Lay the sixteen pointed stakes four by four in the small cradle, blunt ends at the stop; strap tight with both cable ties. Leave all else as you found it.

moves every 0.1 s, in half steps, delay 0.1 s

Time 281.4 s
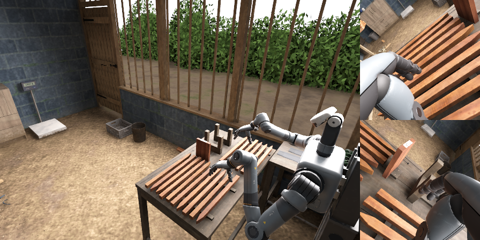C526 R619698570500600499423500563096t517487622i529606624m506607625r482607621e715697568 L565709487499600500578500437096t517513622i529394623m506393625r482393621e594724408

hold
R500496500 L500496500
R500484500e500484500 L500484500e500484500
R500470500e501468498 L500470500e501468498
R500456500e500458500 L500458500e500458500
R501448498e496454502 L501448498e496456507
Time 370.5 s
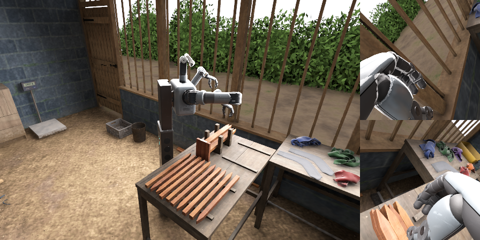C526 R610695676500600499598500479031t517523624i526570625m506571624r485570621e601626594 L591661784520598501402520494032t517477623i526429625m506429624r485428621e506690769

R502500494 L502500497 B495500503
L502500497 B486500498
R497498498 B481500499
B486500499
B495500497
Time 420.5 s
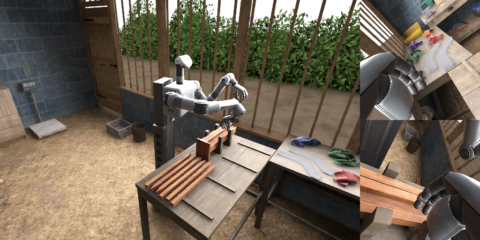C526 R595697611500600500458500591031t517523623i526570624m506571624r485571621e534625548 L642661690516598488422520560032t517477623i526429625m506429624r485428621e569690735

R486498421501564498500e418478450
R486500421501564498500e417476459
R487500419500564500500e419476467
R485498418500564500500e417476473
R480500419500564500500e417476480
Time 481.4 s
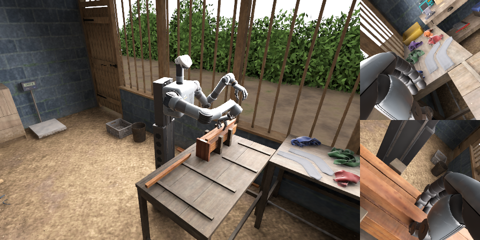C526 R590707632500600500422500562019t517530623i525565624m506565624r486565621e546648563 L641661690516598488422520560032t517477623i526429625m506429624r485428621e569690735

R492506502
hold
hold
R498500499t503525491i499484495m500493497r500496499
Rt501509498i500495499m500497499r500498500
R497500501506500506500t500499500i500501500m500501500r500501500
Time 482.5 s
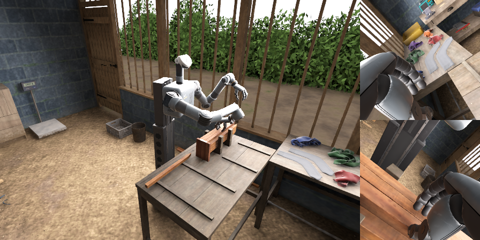C526 R588709633483597514424478560026t517526623i525568625m506568624r486567621e546652566 L641661690516598488422520560032t517477623i526429625m506429624r485428621e568690735

R500518500522500529500t500496500
R499514502517500521500m500501501
R504504498
R503498495498500499500
R502484497489502488500t500502500
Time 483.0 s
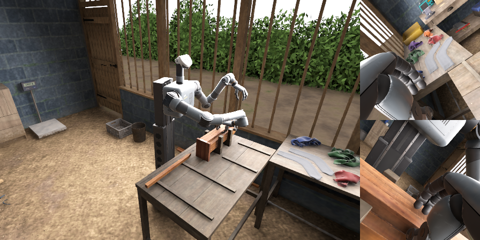C526 R588712633465590528430455556034t517520623i526571625m506571625r485571621e548658574 L641661690516598488422520560032t517477623i526429625m506429624r485428621e568690735

R500468500483502479500t500502500e493464459
R498450499473504468500e489444444
R499440490466510460500e484434438
R515446460470524466500e473438436
R529462428480538477500
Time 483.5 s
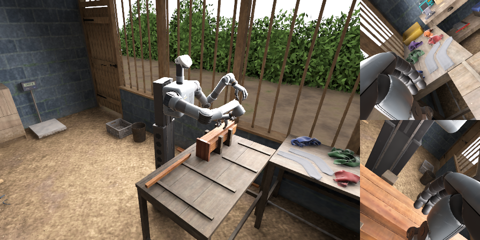C526 R590701630492599507426489567032t517522623i526571625m506571625r485571621e545647563 L641661690516598488422520560032t517477623i526429625m506429624r485428621e568690735

R525480409488552489500
R513494402497562498500
R499500405500566500500
R489500413500566500500
R485500418501566498500e411482443
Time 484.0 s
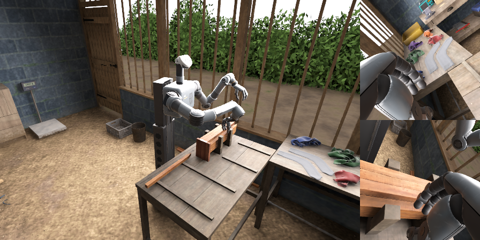C526 R594697605500600500471500596032t517522623i526571625m506571625r485571621e529641544 L641661690516598488422520560032t517477623i526429625m506429624r485428621e568690735

R487498419501566498500e408476450
R485500418502566501500e413474461
R485500418502564501500e412476470 Le500502500
R482500416500566500500
R476498414500566500500
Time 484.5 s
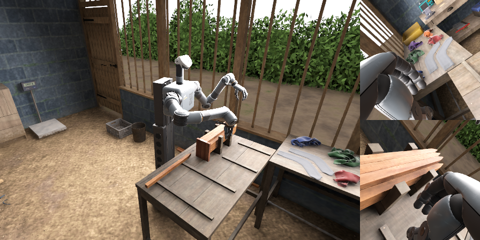C526 R590697583500600500533500594032t517522623i526571625m506571625r485571621e505635532 L641661690516598488422520560032t517477623i526429625m506429624r485428621e569691735

R463502415500566500500
R456500415500566500500
R445500413500566500500
R439498411501566498500
R437498412500566500500
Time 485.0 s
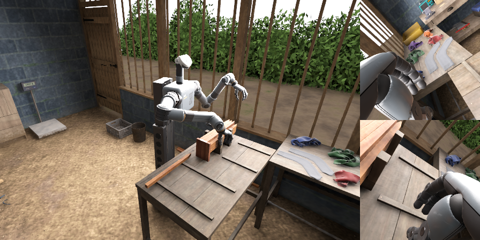C526 R579697559500600500583500556032t517522623i526571625m506571625r485571621e478626530 L641661690516598488422520560032t517477623i526429625m506429624r485428621e568690735

R434500412500566500500
R435500413500566500500
R434502412500566500500
R431508413502566501500
R427518412502566501500
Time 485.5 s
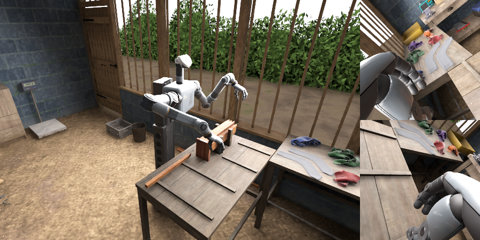C526 R561698535500600500600500496032t517522623i526571625m506571625r485571621e456613539 L641661690516598488422520560032t517477623i526429625m506429624r485428621e568690735

R422538419500560500500
R419554426500554500500
R420570439500546500500
R419578455500538500500
R409574482500530500500
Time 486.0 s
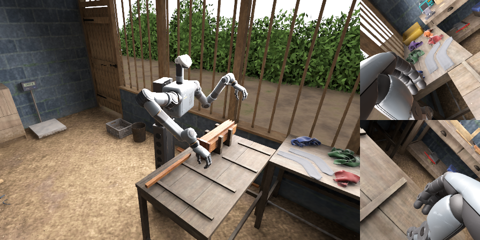C526 R539711515500600500585500447032t517522623i526571625m506571625r485571621e449608544 L641661690516598488422520560032t517477623i526429625m506429624r485428621e568690735

R400562510500524500500
R396542543500514500500e462492532
R398524566500506500500e450486546
R402512578502502501500
R409508578e453478560
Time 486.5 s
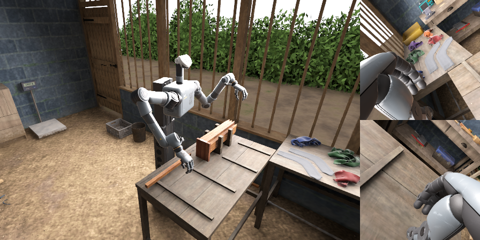C526 R512723523501600499576499435032t517522623i526571625m506571625r485571621e441607551 L641661690516598488422520560032t517477623i526429625m506429624r485428621e568690735

R447504551e475484537
R482502517
R500502500
hold
hold
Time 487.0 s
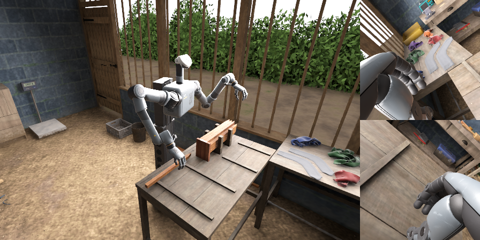C526 R503724532500600500576500435032t517522623i526571625m506571625r485571621e434604559 L641661690516598488422520560032t517477623i526429625m506429624r485428621e568690735

hold
R499498502
hold
hold
R460504534e493486522
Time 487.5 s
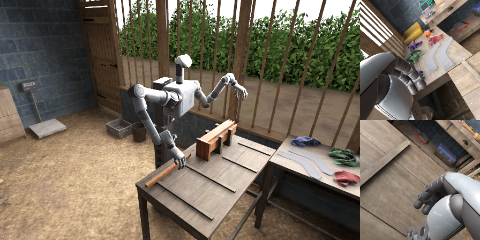C526 R503724532500600500576500435032t517522623i526571625m506571625r485571621e435604559 L641661690516598488422520560032t517477623i526429625m506429624r485428621e568690735

R421514567e490472532
R416532571e514482497
R432550558e538506451
R462558532e542528434
R486552510e536538442
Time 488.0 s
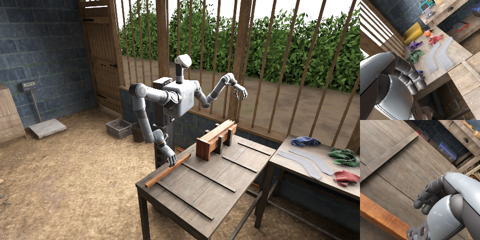C526 R486732547501600500576499435032t517522623i526571625m506571625r485571621e437601558 L641661690516598488422520560032t517477623i526429625m506429624r485428621e568690735

R497530501e522528467
hold
hold
hold
R501514498
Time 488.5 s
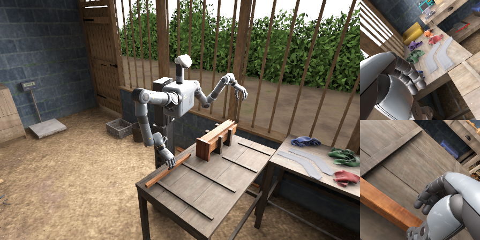C526 R485737547500600500576500435032t517522623i526571625m506571625r485571621e442607550 L641661690516598488422520560032t517477623i526429625m506429624r485428621e568690735

R502530497
R502534497
R500528500
R499516502
hold
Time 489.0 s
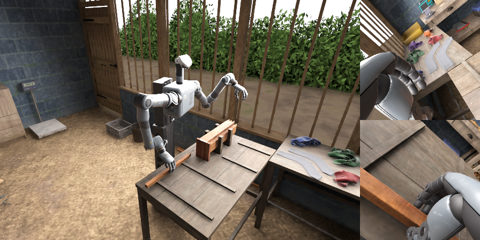C526 R485744547500600500576500435032t517522623i526571625m506571625r485571621e446613544 L641661690516598488422520560032t517477623i526429625m506429624r485428621e568690735

hold
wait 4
R501500498
hold
hold
hold
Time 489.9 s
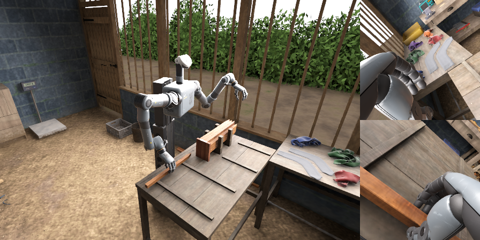C526 R485744547500600500576500435032t517522623i526571625m506571625r485571621e446614544 L641661690516598488422520560032t517477623i526429625m506429624r485428621e568690735

Rt500505500i499495500m500494500r501494500
Rt500510500i499489500m500489500r501489500
Rt500504500i500498500m500498500r501494500
Rt501514497i500493498m500497498r500496500
Rt503527490i499488495m500495496r500495498
Rt504535485i499482493m500491496r501493498
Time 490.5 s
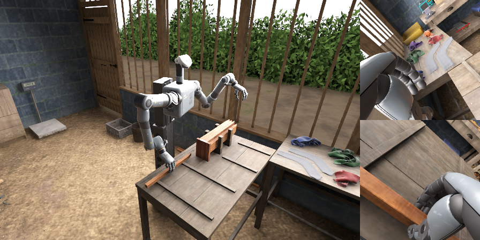C526 R485744547500600500576500435022t517527624i525565625m506566625r486564622e446614544 L641661690516598488422520560032t517477623i526429625m506429624r485428621e568690735

Rt504533486
Rt504534486i498480493m500489497
Rt504533486
hold
R500488500t504534485m500490496
R501468498e488466521
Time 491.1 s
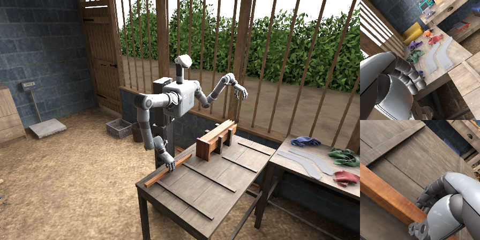C526 R485744547500600500576500435019t517529623i525564624m506564624r486563621e446614544 L641661690516598488422520560032t517477623i526429625m506429624r485428621e568690735

R515448488
R533434472
R557440454
R574458436
R585472427
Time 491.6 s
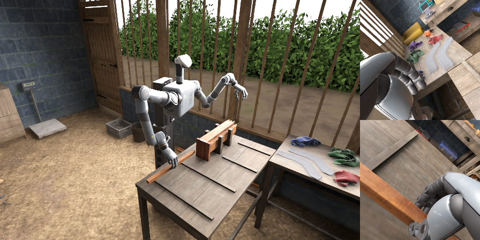C526 R492731541500600500576500435019t517529623i525565624m506564624r486563622e442602553 L641661690516598488422520560032t517477623i526429625m506429624r485428621e568690735

R588478422
R586480425498500499500t503533486r501493497
R587478428
R594476435
R601474450
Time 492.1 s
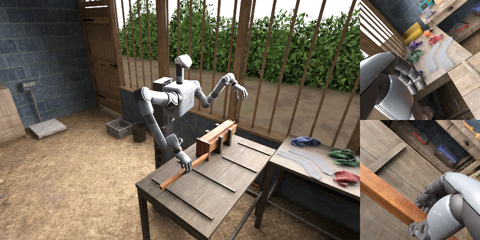C526 R516725520500600501576501435019t517529623i525565624m506564624r486563621e446606547 L641661690516598488422520560032t517477623i526429625m506429624r485428621e568690735

R602476484i498481493m500491496r500495498
R599478528497502498500
R592478560
R585478574497500501500
R583480580
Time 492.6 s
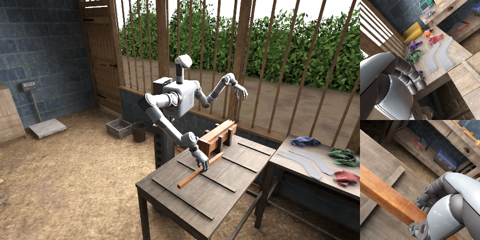C526 R542719520501600500576500434019t517529623i525565624m506564624r486564621e453615539 L641661690516598488422520560032t517477623i526429625m506429624r485428621e568690735

R583482580
R583480580e558556471
R583480580
R583480580
R582480579
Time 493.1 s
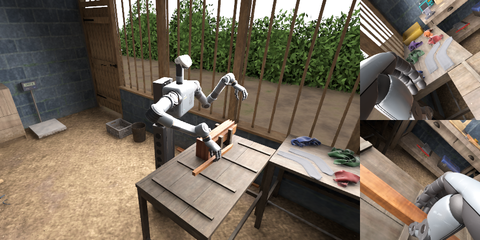C526 R565714542500600500576500435019t517529623i525565624m506564624r486564621e467630532 L641661690516598488422520560032t517477623i526429625m506429624r485428621e568690735

R580478582501500498500
R575478586e598546501
R568476592e603538509
R561474596e601536518
R555474602e599536525
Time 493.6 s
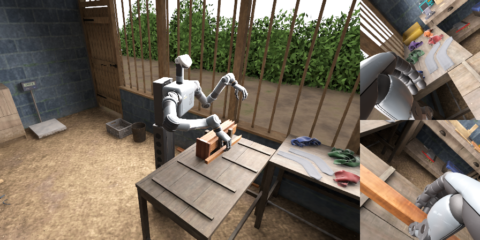C526 R586708565500600500576500435019t517529623i525565624m506564624r486564621e492644530 L641661690516598488422520560032t517477623i526429625m506429624r485428621e568690735

R550472601e600524534
R547472602e601520544
R550472601e598518551
R545474605e594512558
R534476607e586506562
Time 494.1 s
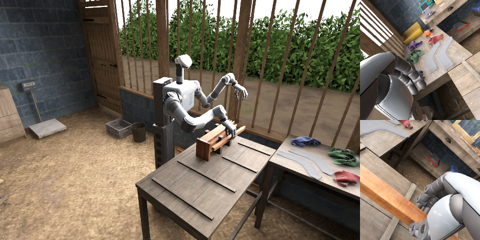C526 R600701593500600500576500435019t517529623i525565624m506564624r486564621e520652541 L641661690516598488422520560032t517477623i526429625m506429624r485428621e568690735

R511480609501498498500e571506560
R484486610501496498500
R464496601500496500500
R454504590500496500500e538502547
R459516569e531486533
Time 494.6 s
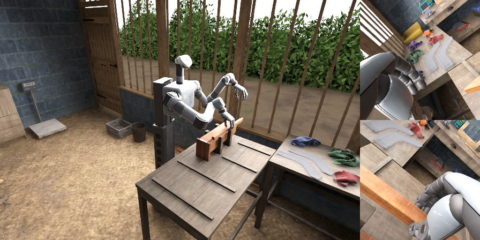C526 R601697622500600500577500436019t517529623i525565624m506564624r486564621e538655557 L641661690516598488422520560032t517477623i526429625m506429624r485428621e568690735

R473526540500498500500e517494521
R488526518e505506511
hold
hold
hold
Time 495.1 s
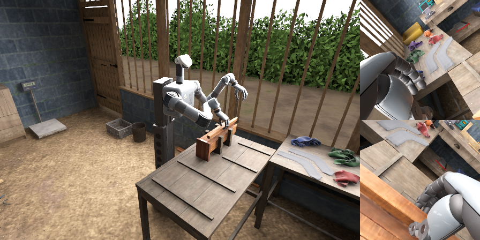C526 R595703632500600500578500438019t517529623i525565624m506564624r486564621e543654563 L641661690516598488422520560032t517477623i526429625m506429624r485428621e568690735

hold
R497508493
R496518485501500498500
R497520479
R498520477503498499500
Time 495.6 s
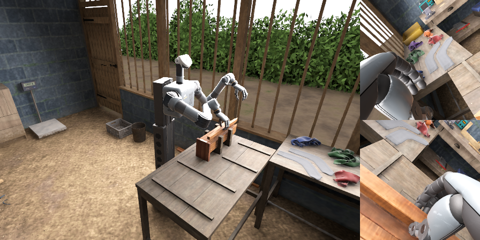C526 R594705631500600500578500438019t517529623i525565624m506564624r486564621e542655561 L641661690516598488422520560032t517477623i526429625m506429624r485428621e568690735

R498518484
R497516493501500498500
R499508497
hold
R498500499
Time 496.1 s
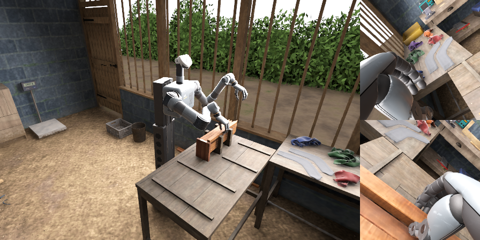C526 R594709628501600501578500438019t517529623i525565625m506564624r486563621e539656558 L641661690516598488422520560032t517477623i526429625m506429624r485428621e568690735

hold
R498500499t502526490i499485495m500493498r500496499
R497500498t501509498i500495499m500498500r500499500
Rt500499500i500501500m500501500r500501500
R497500498504500505500t500499500i500501500r500501500
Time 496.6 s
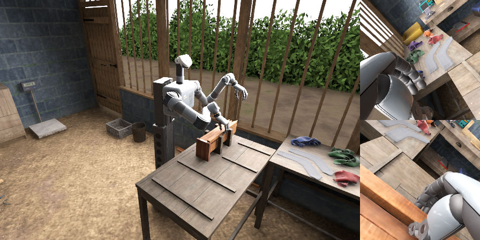C526 R594709628501600501578500438020t517528623i525565625m506565625r486564621e539656558 L641661690516598488422520560032t517477623i526429625m506429624r485428621e568690735

R496502499508500513500t499499500i500502500m500502500r500502500
R496504499514500519500t500498500i500502500m500502500r500502500
R497506501520500523500t500495500i500505500m500505500r499506500
R500508500523500527500i500503500e491502492
R500510500522500529500i500502500m500503500
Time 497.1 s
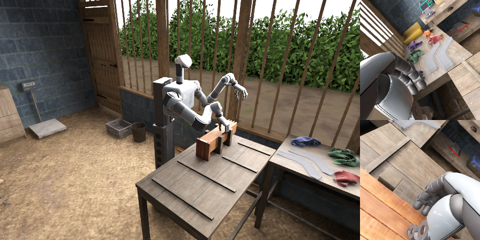C526 R593710628486598514577520439029t517524623i526570625m506569625r485569621e536658556 L641661690516598488422520560032t517477623i526429625m506429624r485428621e568690735

R502508501519500525500i500501500
R503506499517500518500m500501500
R505502496
R507498493498500499500i500498499
R504492493493500493500m500499500
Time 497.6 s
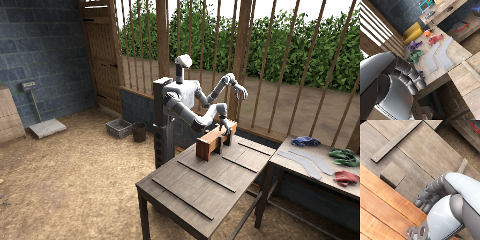C526 R593712628470592526572540443033t517522623i526572625m506572625r485571621e535659555 L641661690516598488422520560032t517477623i526429625m506429624r485428621e568690735

R501484498492500490500i500499500
R499476502487502487500
R496468502485504483500
R497464505482504481500
R497462505478502478500
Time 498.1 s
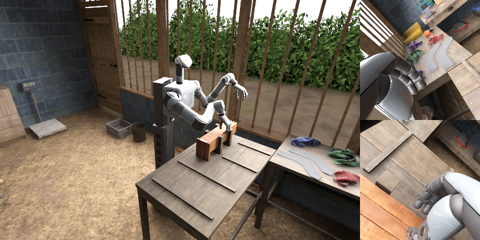C526 R594706627482597516575524438032t517522623i526571625m506571625r485571621e536656555 L641661690516598488422520560032t517477623i526429625m506429624r485428621e568690735

R497464505480502479500e519474511
R496468502485502483500e519464508
R497476501489502488500e517462507
R498484499492502490500e513470506
Re506482502
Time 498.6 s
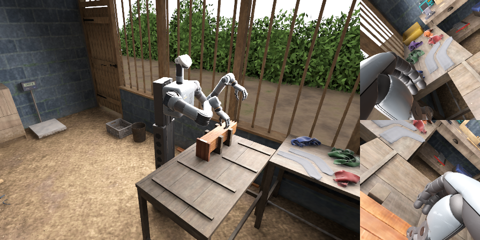C526 R594698627499600501576502435032t517522623i526571625m506571625r485571621e541648558 L641661690516598488422520560032t517477623i526429625m506429624r485428621e568690735

R500498500498500499500
hold
hold
B500500497
B500500488
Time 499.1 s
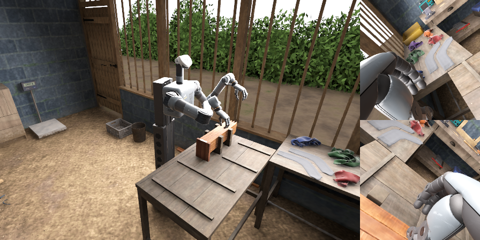C526 R594697627500600500576500435032t517522623i526571625m506571625r485571621e542646558 L641661690516598488422520560032t517477623i526429625m506429624r485428621e568690735

B500500473
R499500497 L499500497 B500500458
R499500494 L500500493 B500500447
B500500439
L498498496 B500500432
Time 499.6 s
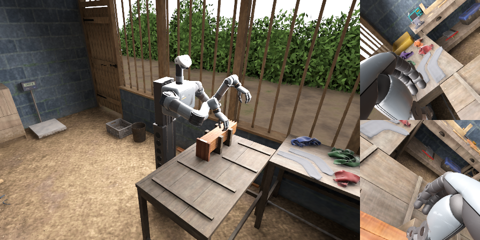C526 R588697614500600500566500425032t517522623i526571625m506571625r485571621e530646553 L644661669514598486431520570032t517477623i526429625m506429624r485428621e576690726

B500500427
B500500425
R498500499 B500500426
B500500429
B500500435
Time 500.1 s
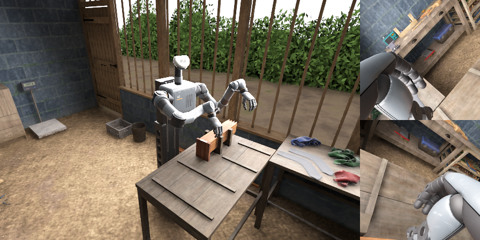C526 R572697589500600500543500410032t517522623i526571625m506571625r485571621e500646546 L640661627510598483453520586032t517477623i526429625m506429624r485428621e591690701

B500500444
L501500503 B500500455
L502500504 B500500468
B500500481
R503500502 L502500504 B498500494
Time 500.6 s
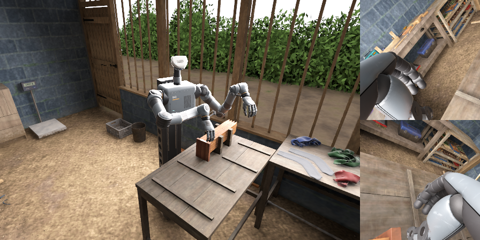C526 R557697576500600500527500404032t517522623i526571625m506571625r485571621e477646547 L632661601507598481469520593032t517477623i526429625m506429624r485428621e597690680

B491500500
B479500502
B466500501
R493494510 B454500500
B445500500
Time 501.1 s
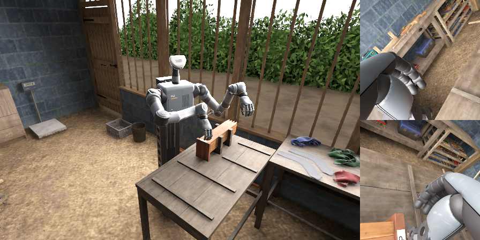C526 R553698584500600501526501404032t517522623i526571625m506571625r485571621e472646554 L627662610506598482469519593032t517477623i526429625m506429624r485428621e593690687

B440500499
B438500499
B439500499
B442500499
B449500499
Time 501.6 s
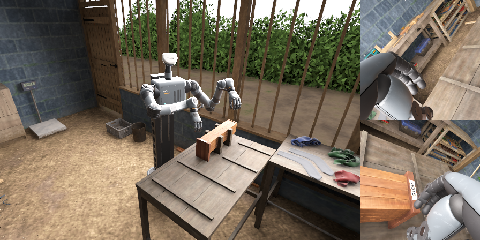C526 R537697614500600500526500404032t517522623i526571625m506571625r485571621e457646583 L611661639506598481469520593032t517477623i526429625m506429624r485428621e577690715

B459500500
B470500500
B483500500
B495500502
B501500510
